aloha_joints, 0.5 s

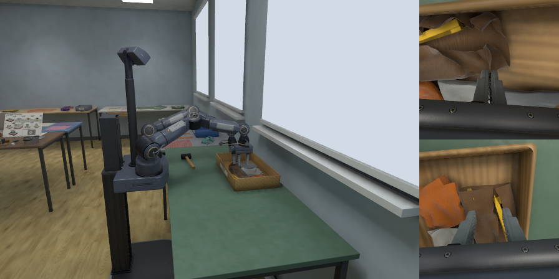R joints -33 81 -81 53 -122 -82 72, 639 -145 142, 0 -1 -100, -100 -1 0, 40. L joints -1 68 8 53 -16 59 4, 653 92 68, 4 -25 -97, 14 96 -24, 2. Torso joints 595. Base. Camera 144 -1588 688, 19 95 -25, 98 -19 0
[-0.019, 1.184, 0.145, 0.917, -0.272, 1.024, 0.065, 0.02, -0.573, 1.409, -1.416, 0.920, -2.132, -1.433, 1.256, 0.36, 0.595, 0.000, 0.000, 0.000]

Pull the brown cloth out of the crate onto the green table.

[-0.061, 1.112, 0.139, 1.036, -0.396, 0.904, -0.127, 0.02, -0.572, 1.409, -1.416, 0.920, -2.132, -1.433, 1.256, 0.36, 0.595, 0.000, 0.000, 0.000]
